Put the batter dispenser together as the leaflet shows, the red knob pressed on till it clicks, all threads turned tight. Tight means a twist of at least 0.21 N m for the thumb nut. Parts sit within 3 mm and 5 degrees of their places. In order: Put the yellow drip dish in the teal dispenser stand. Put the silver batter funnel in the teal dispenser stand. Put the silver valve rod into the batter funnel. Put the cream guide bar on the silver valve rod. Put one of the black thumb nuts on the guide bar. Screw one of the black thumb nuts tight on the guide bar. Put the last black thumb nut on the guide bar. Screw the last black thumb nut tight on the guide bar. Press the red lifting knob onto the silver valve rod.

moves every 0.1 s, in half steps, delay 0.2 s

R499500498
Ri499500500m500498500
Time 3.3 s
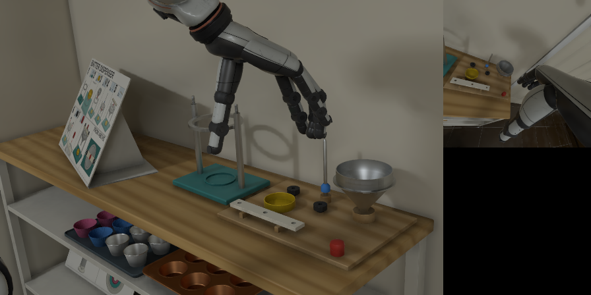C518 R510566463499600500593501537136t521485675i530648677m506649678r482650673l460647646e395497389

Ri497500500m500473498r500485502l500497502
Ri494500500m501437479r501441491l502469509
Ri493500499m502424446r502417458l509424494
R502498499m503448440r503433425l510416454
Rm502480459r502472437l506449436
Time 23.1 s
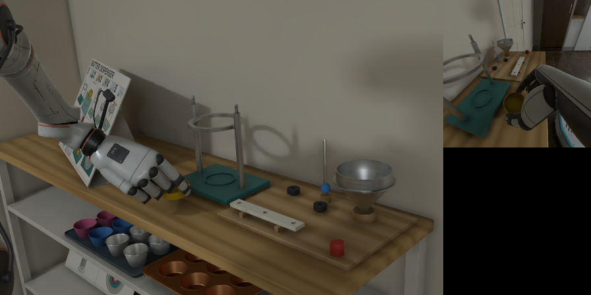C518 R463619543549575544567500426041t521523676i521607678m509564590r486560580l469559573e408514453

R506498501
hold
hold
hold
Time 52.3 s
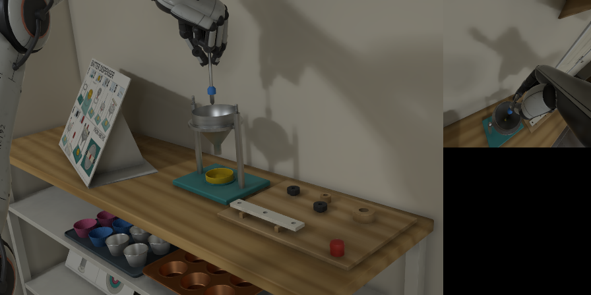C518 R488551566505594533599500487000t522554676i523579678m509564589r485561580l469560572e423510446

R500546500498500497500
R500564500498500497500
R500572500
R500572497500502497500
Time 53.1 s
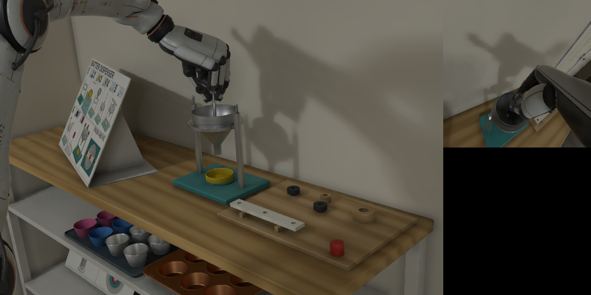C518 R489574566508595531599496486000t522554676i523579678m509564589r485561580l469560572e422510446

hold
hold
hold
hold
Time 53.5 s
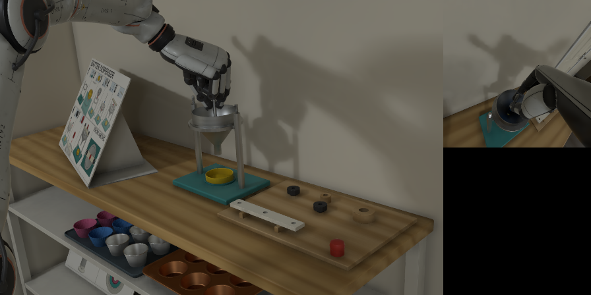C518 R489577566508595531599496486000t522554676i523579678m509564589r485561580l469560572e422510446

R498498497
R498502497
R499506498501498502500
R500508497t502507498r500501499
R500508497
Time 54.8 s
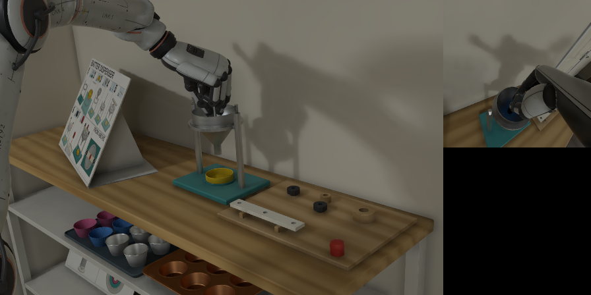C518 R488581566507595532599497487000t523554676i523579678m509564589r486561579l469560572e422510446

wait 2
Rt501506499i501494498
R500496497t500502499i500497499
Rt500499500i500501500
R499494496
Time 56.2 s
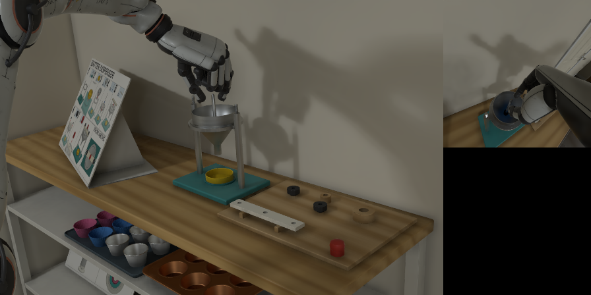C518 R488569562507594532599497487020t522537677i522596678m509562599r486559586l469556578e421507441

R499488496m500500503r500499506l500501504
hold
Rm500500503l501500502
hold
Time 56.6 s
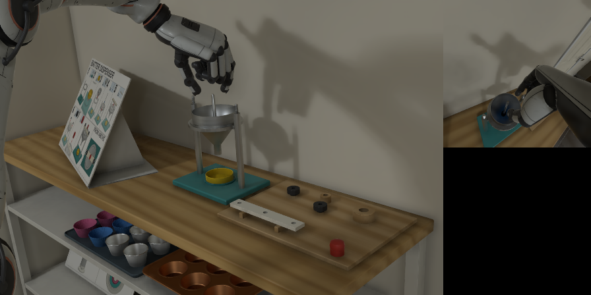C518 R487567561507595532599497487025t521534677i522599678m509562604r486557593l469556583e421507441

R498498494
R493504485497496500500
R488510472496490498500
R481520451493482498500
R481530434492476499500
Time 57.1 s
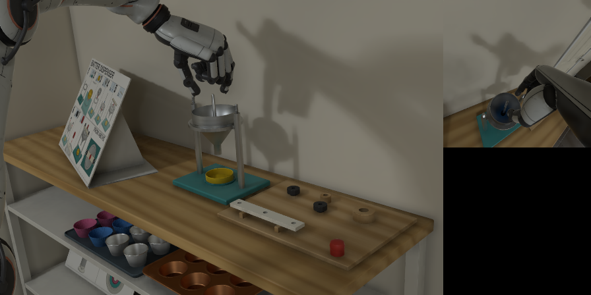C518 R487568560506595531599497489026t521534677i522599678m509562605r486557594l470556584e420505438

R497538428489472499500
R517544431488470497500
R537550430488470497500
R548550432489470499500
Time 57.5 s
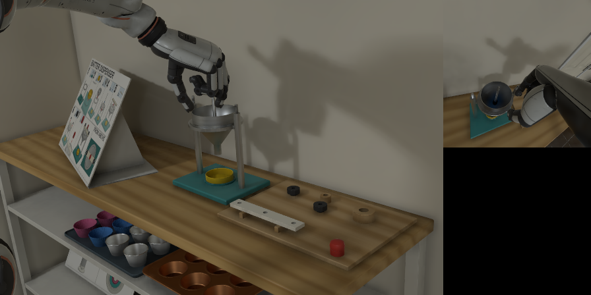C518 R485575546503597525599495509026t521534677i522599678m509562605r486557594l470556584e418499424

R553552432489470499500
R553550432488470497500
R552552433488470497500
R552550433489472496500
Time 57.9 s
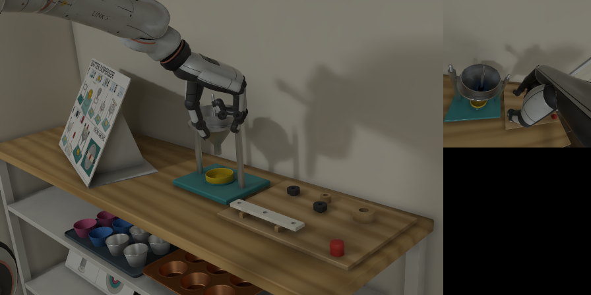C518 R495587532500599516595495532026t521534677i522599678m509562605r486557594l470556584e419498417

R553550432489472496500
R552550431489470496500
R550550435490472497500
R544546442490476497500
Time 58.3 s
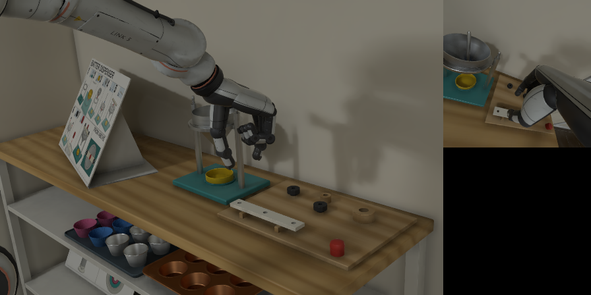C518 R504597519499600508586497550026t521534677i522599678m509562605r486557594l470556584e421498415

R532538454493482498500
R521528468496490498500
R511516481
R504510489499498498500
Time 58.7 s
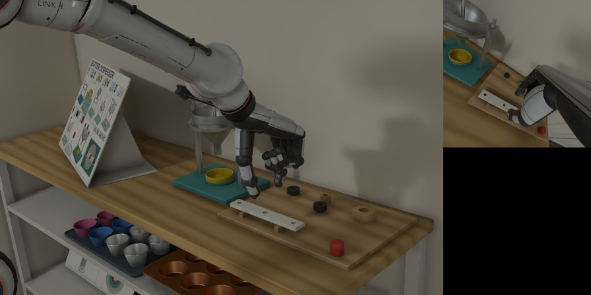C518 R514608506500600501575500566026t521534677i522599678m509562605r486557594l470556584e426499415

hold
hold
hold
hold
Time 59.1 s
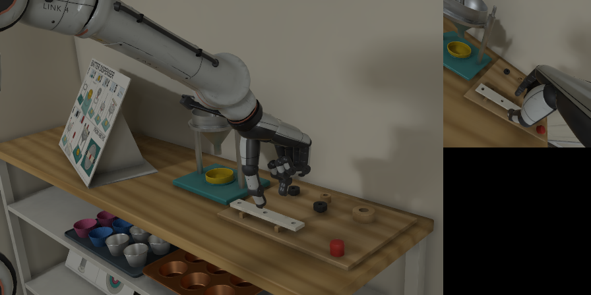C518 R515610504500600500574500567026t521534677i522599678m509562605r486557594l470556584e427499415

hold
hold
R495506504
R492514512
R485528520
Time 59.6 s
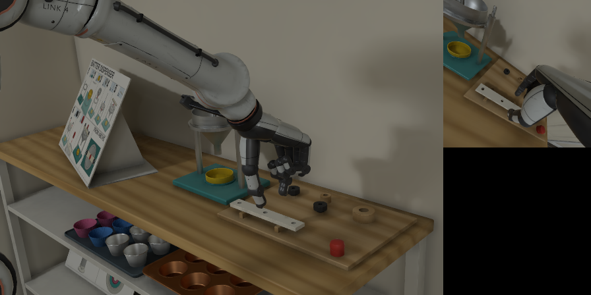C518 R515610505500600500574500567026t521534677i522599678m509562605r486557594l470556584e427499416

R485536522500500500500
R486540518
R492538512
R497526502
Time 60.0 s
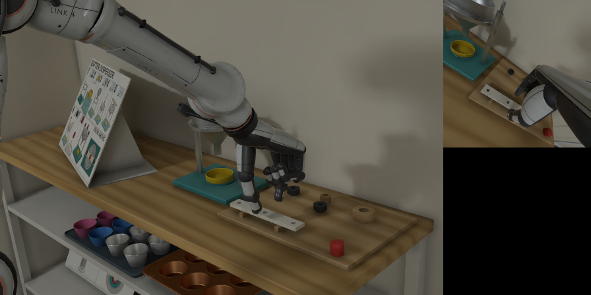C518 R512617509500600499574501567026t521534677i522599678m509562605r486557594l470556584e430500420

R498514497
R499506496
hold
hold
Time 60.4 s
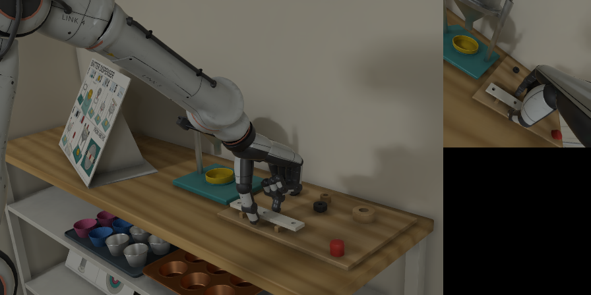C518 R512623510500600500574500567026t521534677i522599678m509562605r486557594l470556584e431501422

hold
Rt500503500i500496500
Rt500505500i500494500
Ri500494500
Rt500504500i500494500
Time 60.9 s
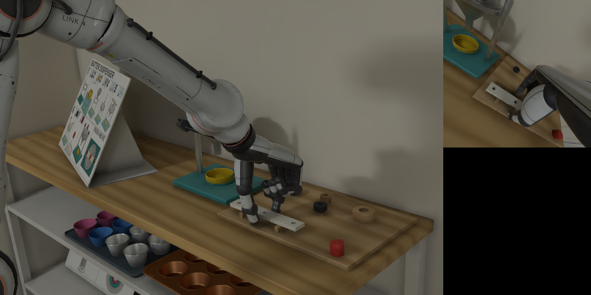C518 R512623510500600500574500567021t521536677i522596678m509562605r486557594l470556584e431501422

Rt500504500i500494500
Rt500504500i500494500
Rt500504500i500494500
Rt499500500i500498499
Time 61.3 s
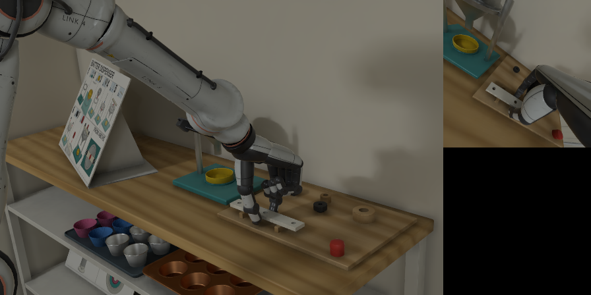C518 R512623510500600500574500567014t521541677i522590678m509562605r486557594l470556584e431501422

Rt500505499i501493498m500500499r500500499l500500499
Rt501511497i502488496m500499495r500500496l501500496
Rt501516496i502486496
Rm500500495r500500496l501501496
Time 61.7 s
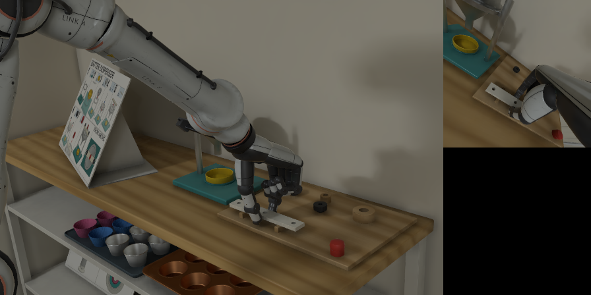C518 R512623510500600500574500567011t521542677i522586678m509562604r486557592l470556583e431501422

Rt501516496i502486496m500500495r500500496l501501496
Rt502515496i502485496r500501496
Rm500500496r500501496l500501497
R499496498m500500496r500501496l500501497
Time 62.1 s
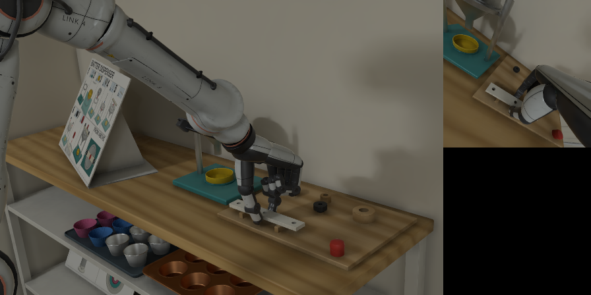C518 R512623510500600500574500567010t521543676i522586678m510562597r486557587l470557577e431501422

R499488498
R499474498m500500496r499501496l500501497
R497454500
R494438505m500501497r500502498l500501498
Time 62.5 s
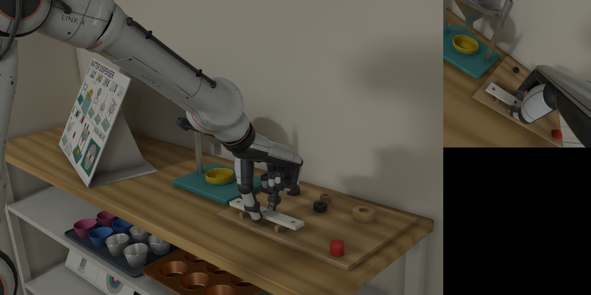C518 R512622510500600500574500567010t521543676i522586678m510562593r486558583l470558575e431501422

R488424517
R481418528m499501498r500502499
R475414535
R471412541
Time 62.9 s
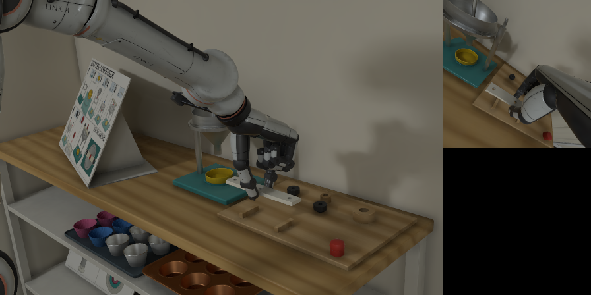C518 R510606514500600500574500567011t521543676i522586678m510563590r486560580l469559572e425499417

R472412542
R472412542
R470414546
R466422550
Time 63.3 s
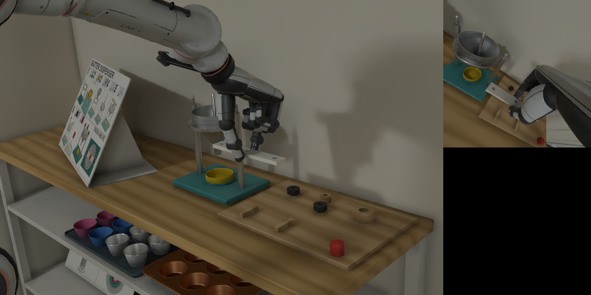C518 R504587523500600500574500567011t521543676i522586678m509564589r486560580l469559572e422498417

R462434558
R458442566
R458452569500502500500
R460460565
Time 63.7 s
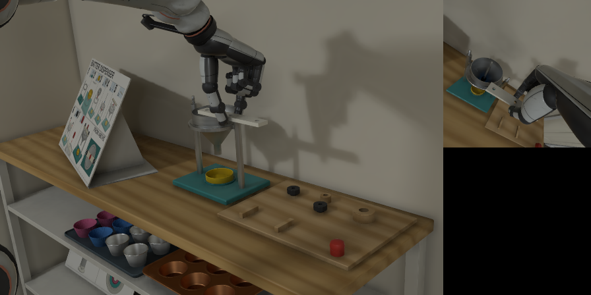C518 R496573536500600499574500567011t521543676i522586678m509564589r486560580l469559572e422499421

R470474552501500502500
R480486536
R491494520
R496498511
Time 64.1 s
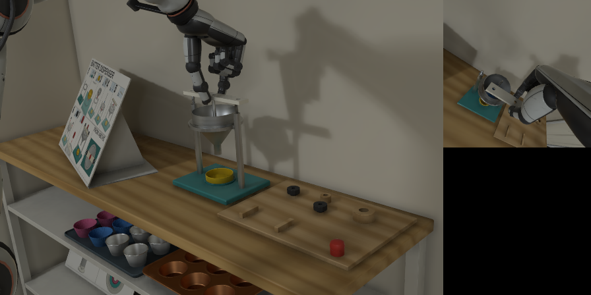C518 R489567548500600499575501566011t521543676i522586678m509564589r486560580l469559572e423502429

hold
hold
hold
hold
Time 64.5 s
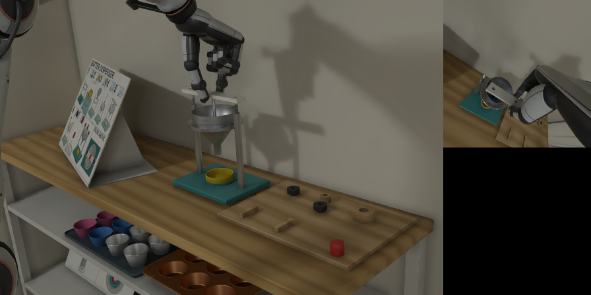C518 R489567550500600499575500567011t521543676i522586678m509564589r486560580l469559572e424503430

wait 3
R499496506
R500498516
R498500530
R498498542
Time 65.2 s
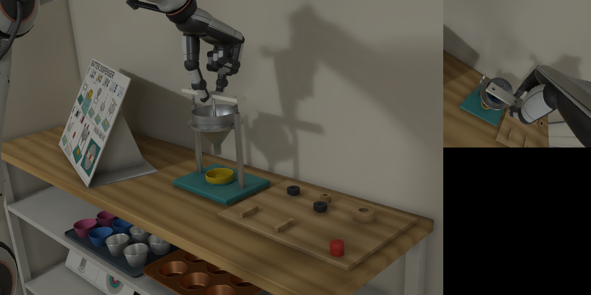C518 R489567552500600500575500567011t521543676i522586678m509564589r486560580l469559572e424503432

R499498550
R499500550
R499502541
R498502530
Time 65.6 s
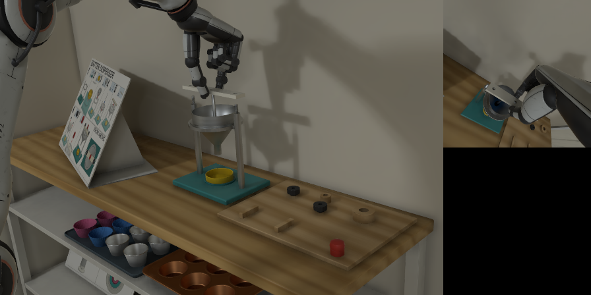C518 R489567563500600499575501567011t521543676i522586678m509564589r486560580l469559572e427509442

R500502516
R498502504
hold
hold
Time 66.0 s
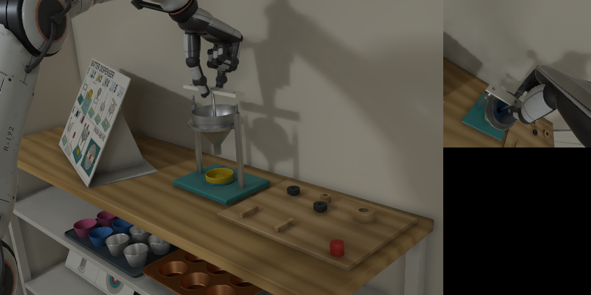C518 R489569567500600499575501567011t521543676i522586678m509564589r486560580l469559572e428512446

hold
R500500497
R500504497
R499508498
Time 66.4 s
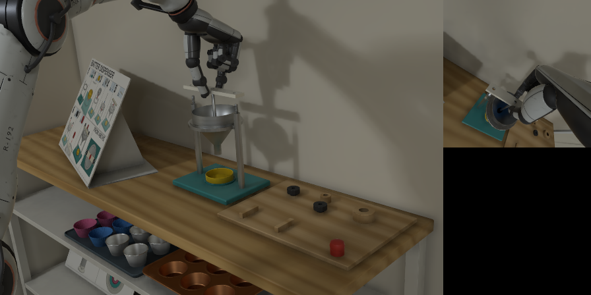C518 R489569567500600500575500567011t521543676i522586678m509564589r486560580l469559572e428511446

R498508497
R499508496
R499508496
R499508496
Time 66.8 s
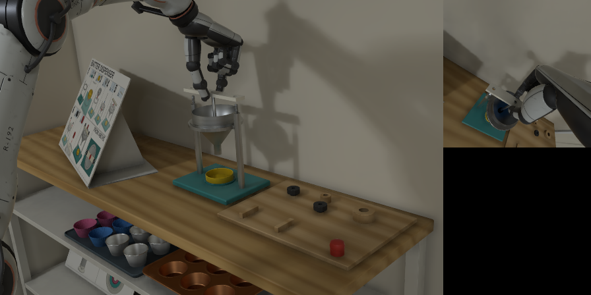C518 R489571567500600500575500567011t521543676i522586678m509564589r486560580l469559572e428511446

R500508497
R500508497
R499510496
R499510496
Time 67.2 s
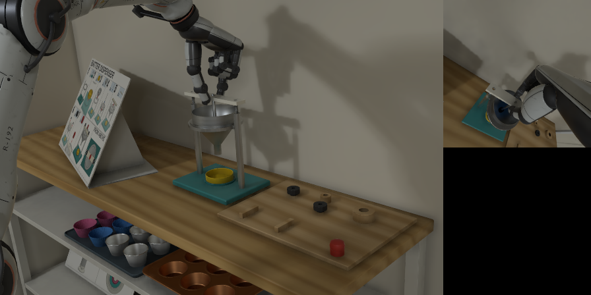C518 R489574567500600500574500567011t521543676i522586678m509564589r486560580l469559572e428511446

R498508497
R499508498
R498508497
R499508496
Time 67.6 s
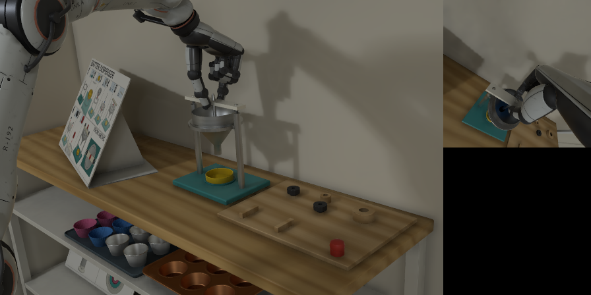C518 R489576567500600500575500567011t521543676i522586678m509564589r486560580l469559572e428511445

R499508496
R500508497
R499508498
R499506498
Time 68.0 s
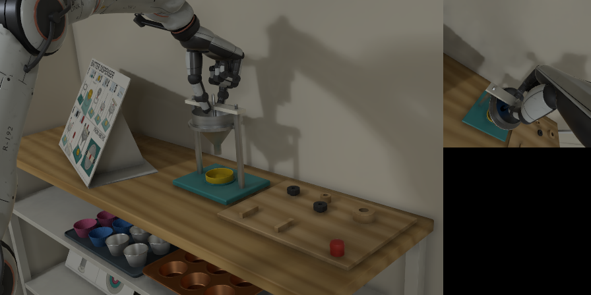C518 R489579567500600500574500567011t521543676i522586678m509564589r486560580l469559572e428511445

R498496497
hold
hold
R500498497
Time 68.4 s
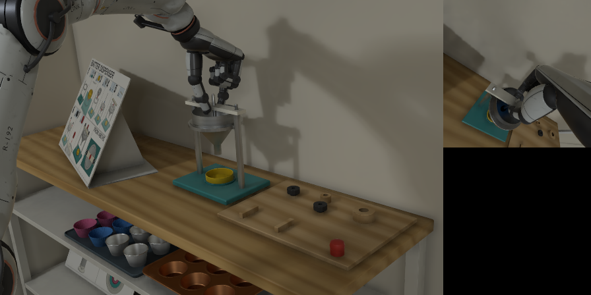C518 R489578567500600500575500567011t521543676i522586678m509564589r486560580l469559572e428511445

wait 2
Rt501508498i501492498
R498496497t500501500i500499500
Rt500499500i500501500
R499494496t500498500i500501500
R500488497t500498500i500502500
R499478498t500498500i499502500
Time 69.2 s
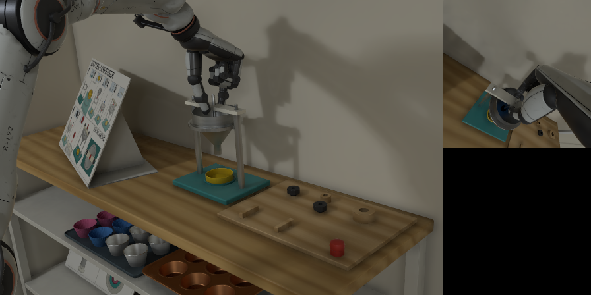C518 R489578567500600500575500567014t521541677i522588679m509564589r486560580l469559572e428511445

R498466497t500493500i499509499m500500503r500498503l500499502
R498458497t500492500i499510499m500498510r500497509l501497508
R499452496t500496500m500499507r500500507l500499506
R498454497i500503500m500497507r500499504l500499503
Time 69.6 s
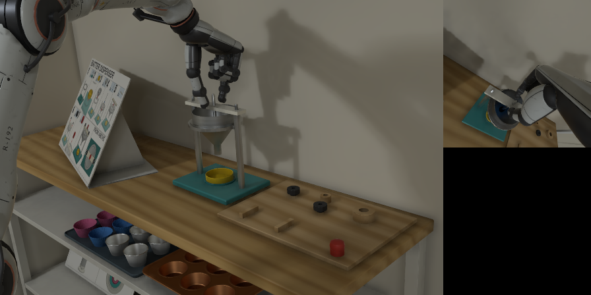C518 R489572567500600500575500567024t521534677i521596678m509563593r486558584l469557575e428511445

R499464498m500498506r500500503l500500502
R499476498l501500503
R499488496m500500503r500500503l501500502
R499494496m500501502r500500503l500500502
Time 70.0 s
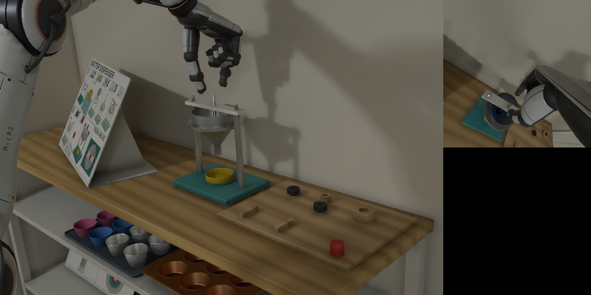C518 R489565567500600500575500567025t521533677i521600678m509560602r486558590l469557580e428512446

Rm500501502l500500502
Rm500501502r500499502l500500502
R502498496m500501502r500499502
R511498488499498498500m500502502l501499501
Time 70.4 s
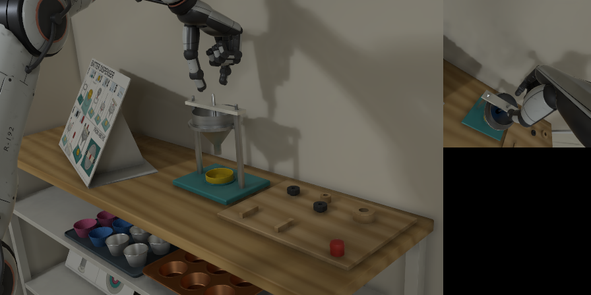C518 R489564567500600500575500567025t521533677i521600678m509560604r486558593l469557583e428512446

R527500476
R552504459500496500500l501499501
R569508445503494500500
R580514439503494500500
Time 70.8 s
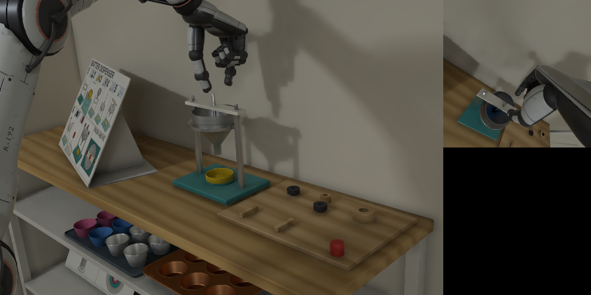C518 R495565563501600499573500568026t521533677i521600678m509562606r486557594l470556584e430511444

R578524441500494500500
R569546448500492500500
R558566454500492500500
R552580459502494499500
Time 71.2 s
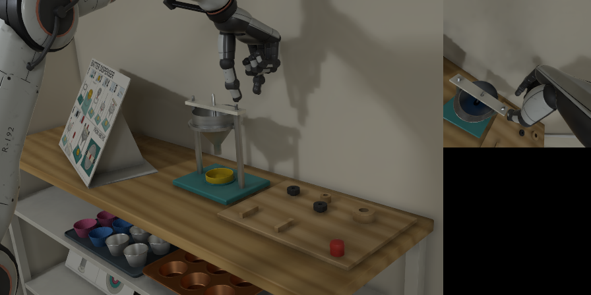C518 R512571551500600499569500572026t521533677i521600678m509562606r486557594l470555584e435509438

R547586463502494499500
R547590463502494499500
R547590463502494499500
R545588464502494499500
